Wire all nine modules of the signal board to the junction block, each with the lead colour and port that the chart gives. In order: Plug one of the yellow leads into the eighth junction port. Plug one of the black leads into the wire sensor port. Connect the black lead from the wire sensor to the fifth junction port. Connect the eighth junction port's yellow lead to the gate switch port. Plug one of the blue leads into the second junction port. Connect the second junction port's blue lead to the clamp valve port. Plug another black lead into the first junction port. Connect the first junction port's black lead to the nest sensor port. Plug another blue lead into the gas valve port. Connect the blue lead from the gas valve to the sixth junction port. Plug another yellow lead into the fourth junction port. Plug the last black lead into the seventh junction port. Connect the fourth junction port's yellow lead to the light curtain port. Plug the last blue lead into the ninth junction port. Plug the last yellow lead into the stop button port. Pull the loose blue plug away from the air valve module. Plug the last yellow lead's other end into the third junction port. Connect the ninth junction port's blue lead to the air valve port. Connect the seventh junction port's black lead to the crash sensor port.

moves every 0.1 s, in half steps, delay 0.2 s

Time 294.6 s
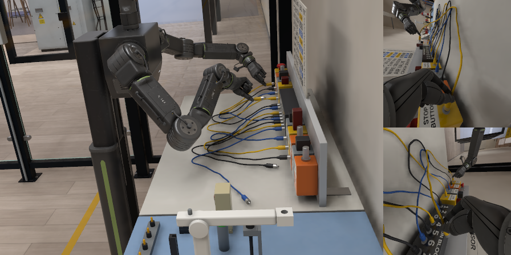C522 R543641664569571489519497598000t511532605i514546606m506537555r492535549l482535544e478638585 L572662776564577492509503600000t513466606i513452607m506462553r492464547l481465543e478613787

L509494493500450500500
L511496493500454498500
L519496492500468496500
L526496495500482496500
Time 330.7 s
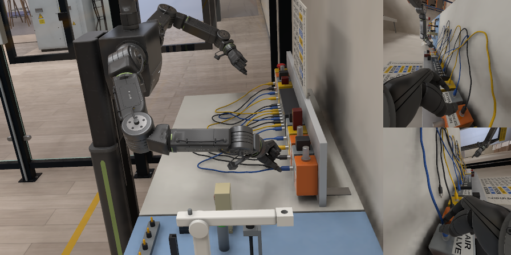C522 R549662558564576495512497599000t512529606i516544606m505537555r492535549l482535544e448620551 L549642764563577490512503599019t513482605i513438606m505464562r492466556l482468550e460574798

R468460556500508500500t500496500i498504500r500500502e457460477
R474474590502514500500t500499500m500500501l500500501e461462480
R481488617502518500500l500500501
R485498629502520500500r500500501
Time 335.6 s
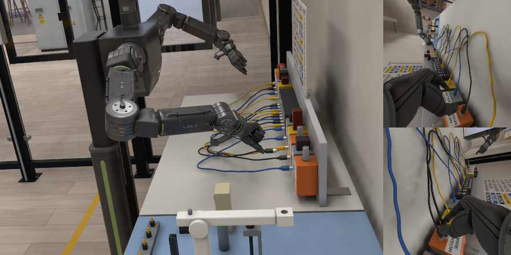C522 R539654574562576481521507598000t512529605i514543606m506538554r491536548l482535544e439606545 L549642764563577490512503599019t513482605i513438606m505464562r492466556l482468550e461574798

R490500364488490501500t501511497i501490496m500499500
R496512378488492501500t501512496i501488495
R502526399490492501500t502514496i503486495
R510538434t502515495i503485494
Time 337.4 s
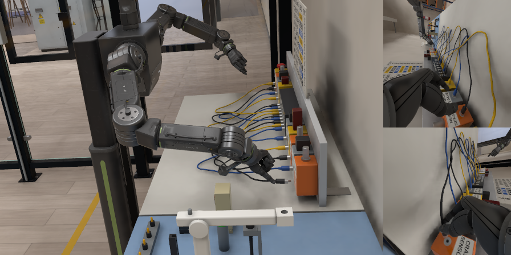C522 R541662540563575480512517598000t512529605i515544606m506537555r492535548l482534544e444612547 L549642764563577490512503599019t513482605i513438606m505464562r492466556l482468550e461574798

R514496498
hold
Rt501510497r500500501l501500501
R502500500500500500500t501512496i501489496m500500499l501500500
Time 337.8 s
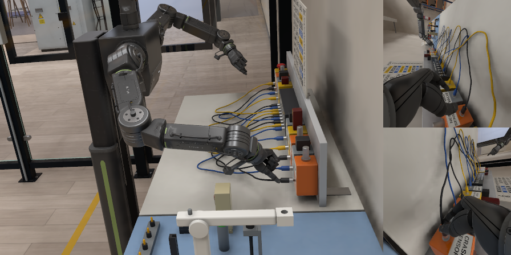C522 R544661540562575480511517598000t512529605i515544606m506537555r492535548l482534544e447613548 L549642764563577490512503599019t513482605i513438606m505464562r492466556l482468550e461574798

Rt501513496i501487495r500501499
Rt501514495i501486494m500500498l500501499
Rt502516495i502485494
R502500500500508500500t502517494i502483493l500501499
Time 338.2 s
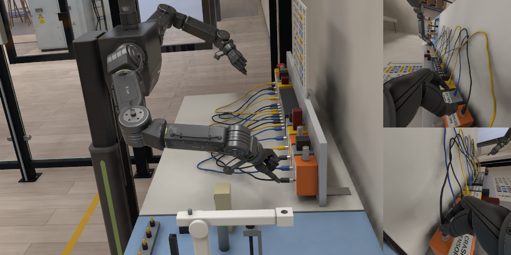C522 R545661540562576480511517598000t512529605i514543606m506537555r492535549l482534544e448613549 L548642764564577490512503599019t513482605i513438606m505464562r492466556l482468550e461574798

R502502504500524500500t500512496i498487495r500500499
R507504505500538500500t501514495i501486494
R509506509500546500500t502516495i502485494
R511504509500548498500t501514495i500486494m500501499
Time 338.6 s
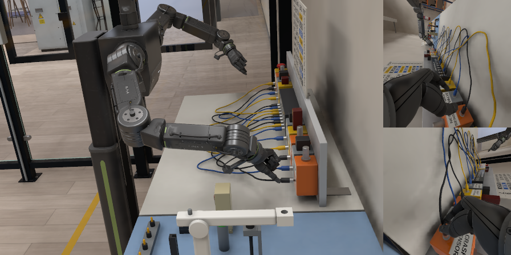C522 R545661540560576475518517597000t512529605i515543606m506537553r492536547l482535543e447613548 L548642764564577490512503599019t513482605i513438606m505464562r492466556l482468550e461574798

R513502507500548498500t501515495i500485494
R519500504500540498500t501517494i500484493
R524500501500526498500t501519494i499485493
R528498499
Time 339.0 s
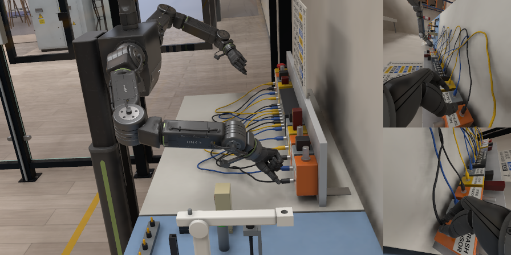C522 R546662540551576460543517589000t513528605i517541605m506538553r492536547l482535543e444611547 L548642764564577490512503599019t513482605i513438606m505464562r492466556l482468550e461574798

R526498497
R518500496500492500500
R509500493500476498500
R503500492500462498500
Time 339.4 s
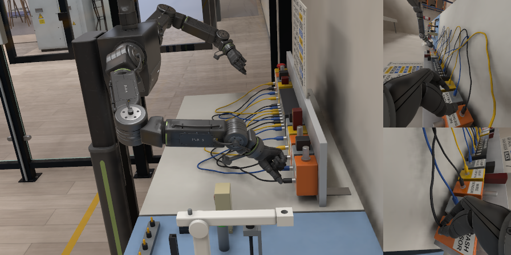C522 R548662541548576456550517585001t512525606i515538604m506538552r492536547l482535543e445612548 L548642764564576490512503599019t513482605i513438606m505464562r492466556l482468550e461574798

R497500490500454498500
R493500491500450498500
R491500491500450498500
R493500493500458498500
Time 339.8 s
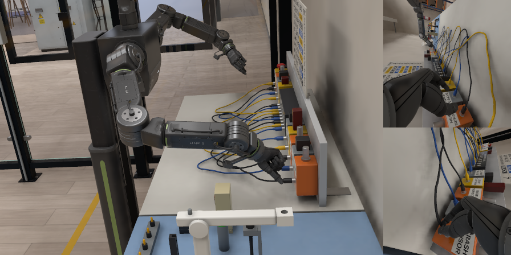C522 R547662540556576466533517593000t512526606i515539604m506538552r492536547l482535543e446613548 L548642764564577490512503599019t513482605i513438606m505464562r492466556l482468550e461574798

hold
R498500498500486500500
hold
hold
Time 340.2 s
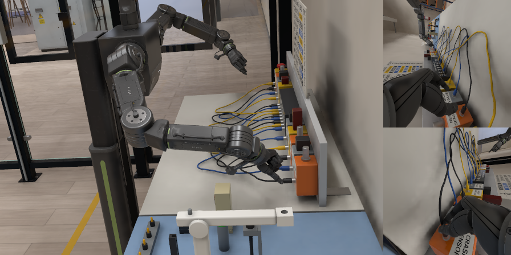C522 R547662540562575478513517598000t512528606i514541605m506538552r492536547l482535543e449615549 L549642764563577490512503599019t513482605i513438606m505464562r492466556l482468550e461574798

hold
R496500500 L515508510t500497500i500504500
R492500501t501513496i501492497m500499502r500500501l500499501 L537520524500500498500t500495500i500506500
R486496502t501500498i499510501m500499505r500499503l501497503 L563536543t500498500i500503500
R480488502502500500500t500490499i498518500m500498507r500499505l501498506 L581546557t500493499i501507499m500500499r500500499e542662481
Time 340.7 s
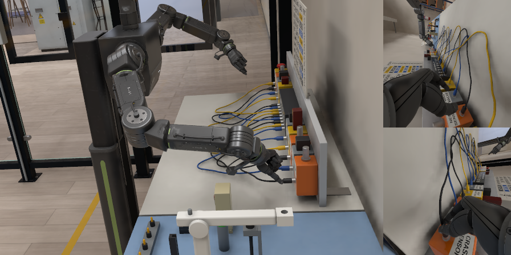C522 R546662540562575479511518598000t512528606i514542605m506538552r492536547l482535543e450615549 L549642764564577490512503599018t513482605i513439606m505464562r492466556l482468550e461574798

R465466508502500502500t501488499i499517499m500500505r500499504l500499505e463466480 L588554560t499500500i500502500m500499500r499500500
R449444514504500504500t500489500i499514499m500501503e450444472 L584554551t500495499i500507499m500500499r500500499
R429434530510500513500t500495500i500506500m500500502r500500502e436420467 L572548530t500501500i500499500m500500501r500500501
R411432547516500520500i500501500m500499503l500500501e430396468 L556536516i500499500
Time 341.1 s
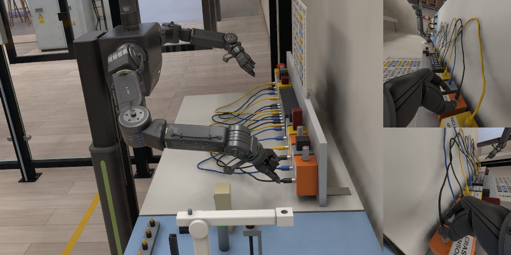C522 R544660540562576479512517598011t513522605i513556605m506536559r492535552l482533548e446613548 L561649772564576489512504599009t513476604i513445605m505463562r492466555l482468550e466597796

R398434558521500528500r500500502e438360471 L537522504
R393436567524500529500 L520512502
R392438571524500531500 L508506501502498500500
R393440569524502531500r500499501e475334513
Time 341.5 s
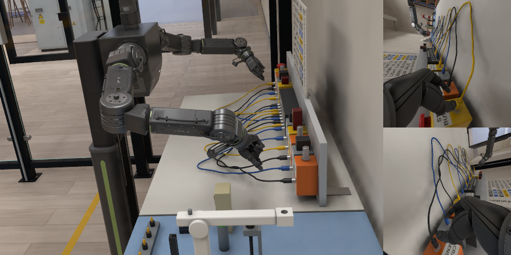C522 R531650546555582484511512599019t513517605i513561605m506536562r492535554l482533549e435596542 L571656776564576489512504599010t513477604i513445605m505463563r492467556l482468550e478609789

R404446560522504530500e468390518
R421456545519502524500e461442515 L500498500
R447472528514502516500
hold
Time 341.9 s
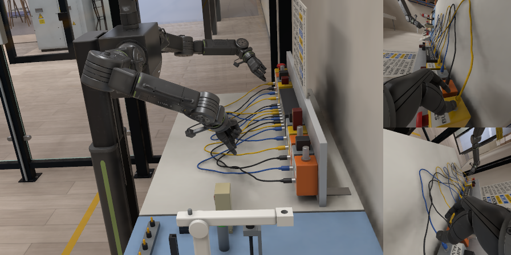C522 R514641558541591494511502599019t513517605i513561605m506536562r492534555l482533550e430568543 L573657776564576490512503599010t513477604i513445605m505463563r492467556l482468550e479610788

hold
R494498503
hold
hold
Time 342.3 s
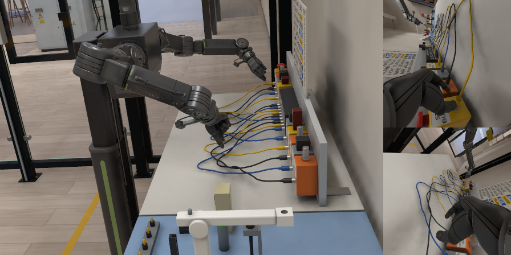C522 R508637561534594499512497599019t513517605i513561605m506536562r492534555l482533550e427564544 L573656776564576490511503599010t513477604i513445605m505463563r492467556l482468550e479610788

hold
hold
Rt500497500i500503500 L500510500
Rt500492500i500509500 L500520500
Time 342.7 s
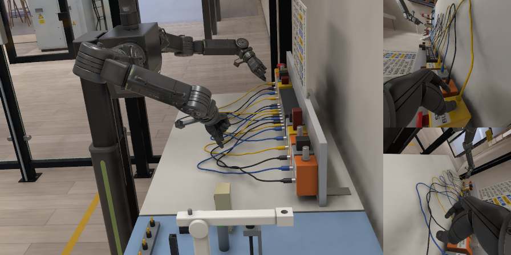C522 R508637562534594499512497599019t513517605i513561605m506536562r492534555l482533550e426564544 L573656776564576490511503599010t513477604i513445605m505463563r492467556l482468550e479610788

Rt500486500i500514500 L500522500
Rt500485500i500515500
hold
hold
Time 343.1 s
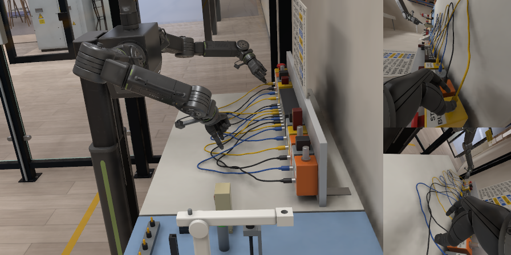C522 R508637562534594499512497599033t513508605i513572605m506536562r492534555l482533550e426564544 L573659776564576490511503599010t513477604i513445605m505463563r492467556l482468550e480611787

hold
L498498500
hold
hold
L498498502
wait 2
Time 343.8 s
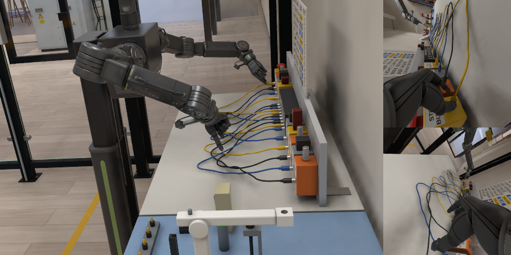C522 R508637562534594499512497599045t513499605i513579605m506536562r492534555l482533550e426564544 L573660776564576490511503599010t513477604i513445605m505463563r492467556l482468550e480612787

hold
L500510500t500498500i500502500
L502520500t500496500i500504500
L502520500i500505500
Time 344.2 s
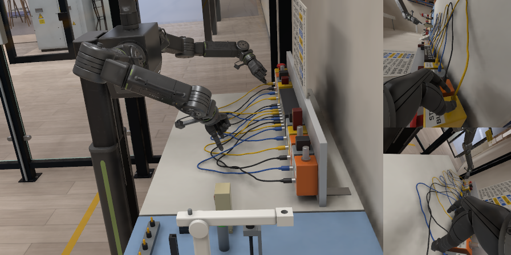C522 R508637562534594499512497599045t513499605i513579605m506536562r492534555l482533550e426564544 L573660777564576490511503599010t513477604i513445605m505463563r492467556l482468550e480612786

L500512500t500496500i500505500
L498504500t500497500i500505500
Lt500497500i501505500
Lt499497500i500503500
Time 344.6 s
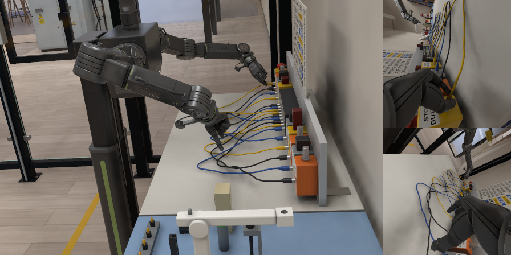C522 R508637562534594499512497599045t513499605i513579605m506536562r492534555l482533550e426564544 L574663777564576490512503599004t513473604i513450605m505463563r492467556l482468550e481613785

Lt500497500i500500499
Lt500496500i500499499
Lt500496500
Lt500496500
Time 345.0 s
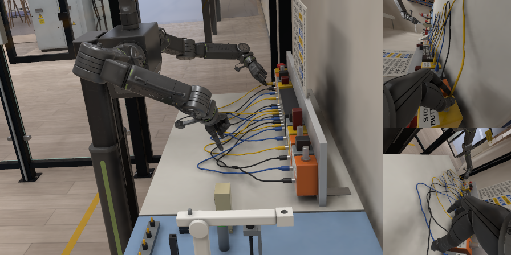C522 R508637562534594499512497599045t513499605i513579605m506536562r492534555l482533550e426564544 L574663776564576490511503599000t513470604i513452605m505463563r492467556l482468550e481613785

Lt500499500i500501500r500500499
L498498498500492500500t501495498i501506498m500500498r500500498
L500496496500478500500i501507498m500500497r500500497l500500498
L499494494500464500500
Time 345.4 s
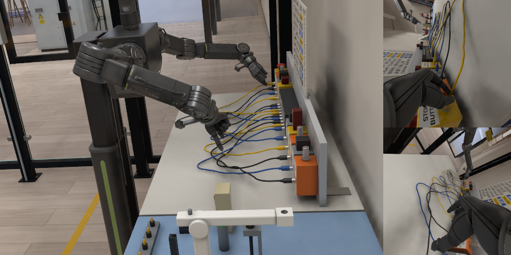C522 R508637562534594499512497599045t513499605i513579605m506536562r492534555l482533550e426564544 L574663777564576490511503599000t513467604i513451605m505463563r492466556l482468550e481613785

L499492492500454500500m500500497r500500497
L499492492500450500500t500494498m500500497l501500498
L501494492500450498500r500500498
L505496493500460498500t500495499m500500497r500499498
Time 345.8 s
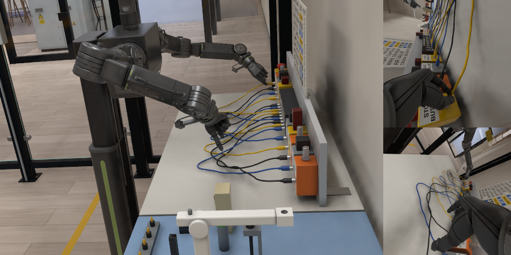C522 R507637562534594499512497599045t513499605i513579605m506536562r492534555l482533550e426564544 L574662776564577504491503600000t513467604i514452605m505463559r492467552l482468548e476612789

L515498494l500499499
R500500500 L520498496t500493498i500506498m500500498
L522498497t501490497i501506498m500500498r499499498l500499499
L516498502500506498500t501488496i501506498l500499498
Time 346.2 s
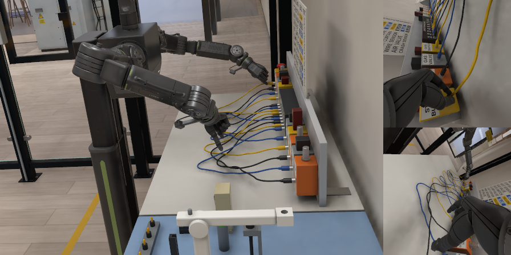C522 R507637562534594499512497599045t513499605i513579605m506536562r492534555l482533550e427564544 L574662775562577517471503596000t513470605i514454604m505463556r492466550l483467546e471608792

L513500505500522498500t501486495i501507497m500499498
L505500509500536498500t500484494i500508497r500499498
L499500510500546498500t500484494l500499499
L497500510500548498500i501509497m500500499
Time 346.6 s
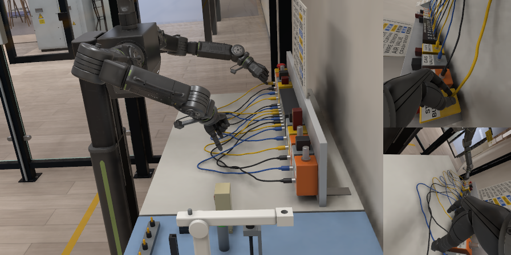C522 R507637562534594499512497599045t513499605i513579605m506536562r492534555l482533550e427564544 L575661775563577513476503597000t514470605i515456604m505462554r491465549l482466544e473610791

L495500511500550498500r500499499
L495500509500542500500
L496498504500528500500
hold
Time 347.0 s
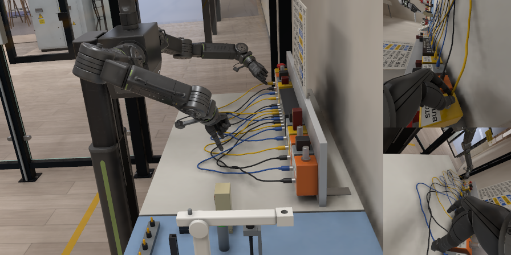C522 R508637561534594499512497599045t513499605i513579605m506536562r492534555l482533550e427564544 L574662776564576496503503600000t514468604i515454605m505462553r492464547l482465543e478613787

L496498500
hold
hold
hold
hold
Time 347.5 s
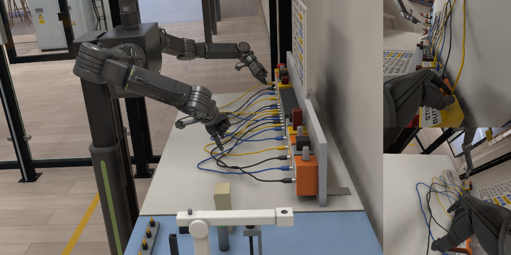C522 R508637562534594499512497599045t513499605i513579605m506536562r492534555l482533550e427564544 L574662776564576491511503599000t514468604i515454605m505462553r492464547l482465543e481614785

hold
L494500501
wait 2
L496498500i501511495
hold
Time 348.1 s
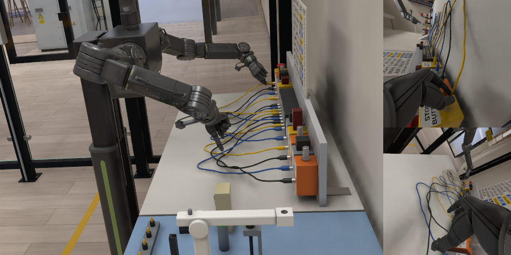C522 R508637562534594499512497599045t513499605i513579605m506536562r492534555l482533550e426564544 L574662776564576491511503599000t514468604i515454605m505462553r492464547l482465543e481614785

hold
L492498501i502511496e498492504
L488496501t500493497i501505498m500500502r500500501l500500501
L484494502t500505500i500494500m500500504r500501502l501502504
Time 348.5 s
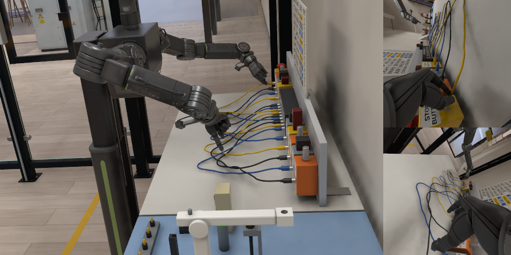C522 R508637562534594499512497599045t513499605i513579605m506536562r492534555l482533550e426564544 L574662776564576491511503599000t513468604i514454605m505462553r492464547l482465543e481614785

L476486503t500514500i499487500m500502507r500502507l500501504
L464466502500500502500t500516501i499485501m500501507r500501504l500501503
L449448498500500504500t500512501i499489501
L426436486502500514500t500505500i500496500r500500502l500500501
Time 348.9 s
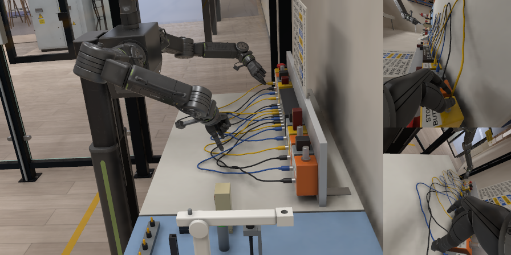C522 R508637562534594499512497599045t513499605i513579605m506536562r492534555l482533550e427564544 L572661777564576491511502599008t513475604i513446605m505463558r492465551l482466547e479612787

L411436476500502520500t500501500m500500502l500500501
L425454477500502520500m500500501l500500501
L454474483r500500502l500500501
hold
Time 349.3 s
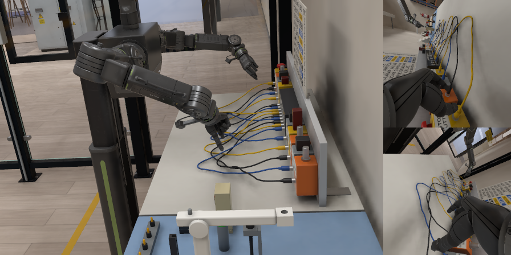C522 R508637562534594499512497599045t513499605i513579605m506536562r492534555l482533550e427564544 L560651775558581492511502599019t513483605i513439605m505464562r492466554l481466548e469602794

hold
Lr500501501l501500501
Ll501501501
L477488495500500504500t500506500i500494500
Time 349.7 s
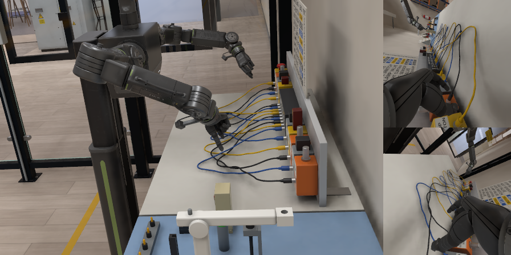C522 R508637562534594499512497599045t513499605i513579605m506536562r492534555l482533550e427564544 L557650773555583492511503599019t513483605i513439605m505464562r492466555l481466549e466596796

L442470483502500514500t500511500i500488500
L408452470503502524500t500516500i500484500e465366514
L389444463504502532500t500513500i500487500e462344504
L389444463502502532500e459364495
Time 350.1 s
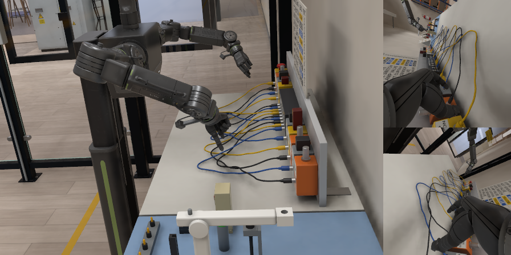C522 R508637562534594499512497599045t513499605i513579605m506536562r492534555l482533550e427564544 L552647772552585492511502599030t513490605i513431605m505464562r492467556l482467550e464592797

L402450469501500528500e459398491
L425464479500500520500e465442494
Le477472497
hold
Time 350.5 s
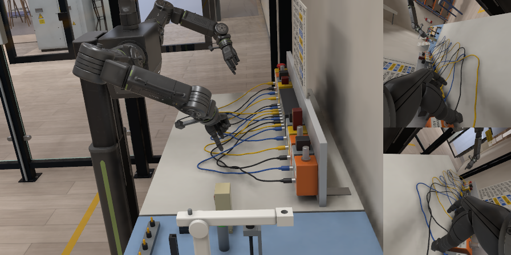C522 R508637561534594499512497599045t513499605i513579605m506536562r492534555l482533550e427564544 L535639766538592494511502599045t513500605i513421605m505464562r492467556l482467550e458569797

L492498499
hold
hold
hold
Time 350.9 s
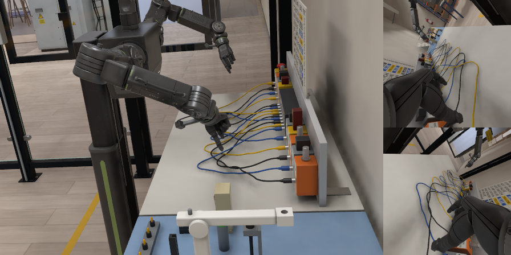C522 R508637562534594499512497599045t513499605i513579605m506536562r492534555l482533550e427564544 L531638765534594494511503599046t513500605i513421605m505464562r492467556l482467550e455565797

hold
hold
hold
hold
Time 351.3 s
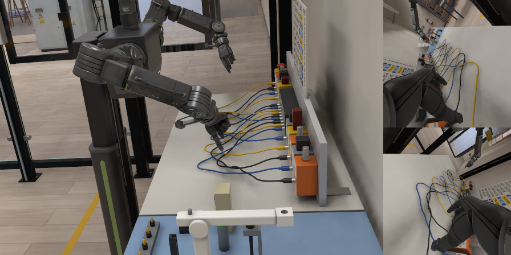C522 R508637562534594499512497599045t513499605i513579605m506536562r492534555l482533550e427564544 L531637765534594493511503599045t513500605i513421605m505464562r492467556l482467550e455565797

hold
hold
hold
hold
